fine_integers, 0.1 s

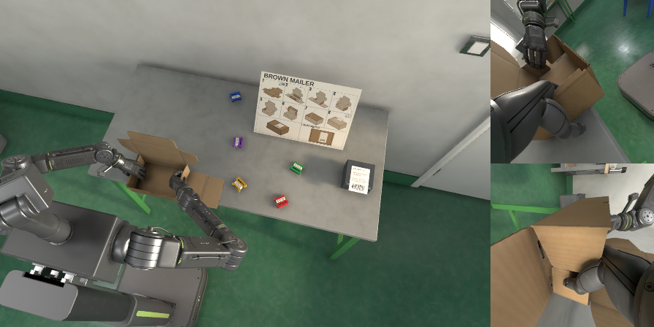R 447 -108 819, 77 -2 -64, 2 100 -1, 0, tips 13 32 104, 18 44 105, 3 43 105, -10 41 102, -23 41 91. L 412 106 801, -1 9 -100, -1 100 9, 45, tips 13 -16 105, 17 -74 105, 3 -73 105, -11 -72 102, -24 -71 92. Base. Camera -38 -548 2237, 39 12 -91, 24 -97 -3
44725,-10811,81881,218,22676,-204,0,1292,3238,10419,1759,4424,10484,286,4274,10474,-1034,4141,10174,-2328,4058,9128,41226,10607,80072,181,-31274,-1435,4473,1316,-1621,10452,1728,-7431,10526,281,-7277,10527,-1106,-7202,10195,-2379,-7135,9226,0,0,0

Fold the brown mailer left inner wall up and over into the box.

44773,-10851,81751,260,22670,-171,0,1459,4455,10000,1773,3999,10328,337,3891,10276,-1023,3971,10079,-2172,3872,9049,41131,10103,80154,188,-31240,-1388,5676,1314,-822,10393,1827,-7744,10523,381,-7645,10523,-1006,-7467,10192,-2339,-7397,9222,11,-2,-3
